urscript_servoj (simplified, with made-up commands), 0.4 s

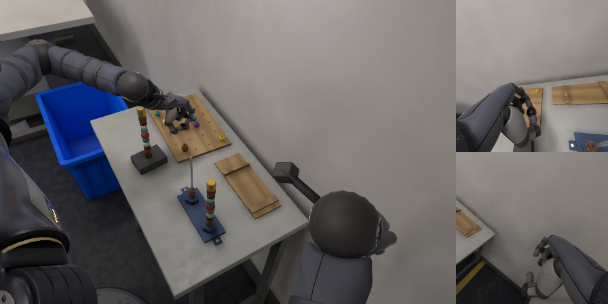R joints 132 82 -106 113 -94 79 -148, 478 -391 386, 0 0 -100, 100 0 0, 21, tips 16 22 106, 17 73 107, 6 44 74, -10 40 66, -22 39 59. L joints 68 51 -75 123 41 -81 93, 527 159 192, 8 -25 -97, -95 -31 0, 8, tips 17 -30 106, 18 -63 108, 7 -45 65, -10 -42 57, -22 -42 52. Torso joints 727. Base. Camera 143 -465 895, 45 50 -74, 78 -62 6
right: servoj([2.2968, 1.4314, -1.8512, 1.9792, -1.6398, 1.3800, -2.5881])
right: rq_move(198)
right: set_thumb([0.016, 0.022, 0.106])
right: set_index([0.017, 0.073, 0.107])
right: set_middle([0.006, 0.044, 0.074])
right: set_ring([-0.010, 0.040, 0.066])
right: set_little([-0.022, 0.039, 0.059])
left: servoj([1.1946, 0.8917, -1.3049, 2.1388, 0.7121, -1.4081, 1.6281])
left: rq_move(233)
left: set_thumb([0.017, -0.030, 0.106])
left: set_index([0.018, -0.063, 0.108])
left: set_middle([0.007, -0.045, 0.065])
left: set_ring([-0.010, -0.042, 0.057])
left: set_little([-0.022, -0.042, 0.052])
set_torso([0.727])
set_base([0.000, 0.000, 0.0000])

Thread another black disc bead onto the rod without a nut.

right: servoj([2.2963, 1.4325, -1.8516, 1.9807, -1.6404, 1.3794, -2.5874])
right: rq_move(199)
right: set_thumb([0.016, 0.023, 0.106])
right: set_middle([0.006, 0.044, 0.073])
right: set_ring([-0.010, 0.040, 0.065])
right: set_little([-0.021, 0.039, 0.059])
left: servoj([1.2463, 0.6903, -1.3028, 2.2293, 0.7344, -1.5919, 1.7027])
left: rq_move(245)
left: set_thumb([0.018, -0.032, 0.105])
left: set_index([0.019, -0.059, 0.106])
left: set_ring([-0.011, -0.042, 0.057])
left: set_little([-0.021, -0.041, 0.052])
